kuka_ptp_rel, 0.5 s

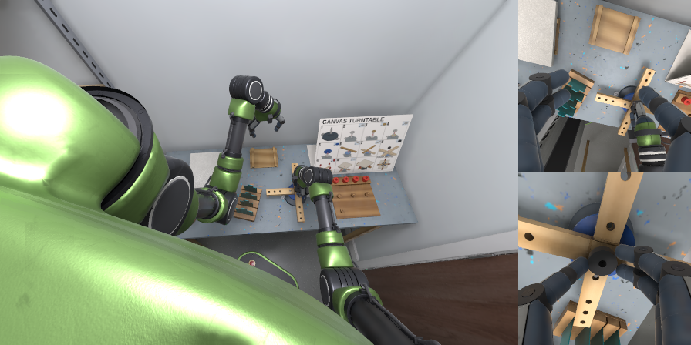R joints -33 13 74 17 -53 151, 499 84 95, -3 -3 -100, -56 -83 5, 27, tips 0 -25 146, 12 20 146, -12 19 146. L joints 14 12 117 31 -101 132, 536 292 335, 5 9 -100, 71 -71 -2, 74, tips 0 46 145, 12 -45 147, -12 -45 147. Torso joints 843. Base. Camera 88 36 979, 39 25 -89, 53 -85 0

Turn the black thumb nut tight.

R: PTP_REL {A1 3.65, A2 10.14, A3 -15.02, A4 15.39, A5 -30.90, A6 -58.01}
R: GRIP(38.8)
R: SET_thumb({thumb_x 0.0, thumb_y -3.6, thumb_z -0.4})
R: SET_index({index_x 0.0, index_y 4.7, index_z 0.0})
R: SET_middle({middle_x 0.0, middle_y 5.8, middle_z 0.0})
L: PTP_REL {A1 0.04, A2 0.02, A3 -0.05, A4 0.03, A5 0.01, A6 -0.03}
L: GRIP(73.9)
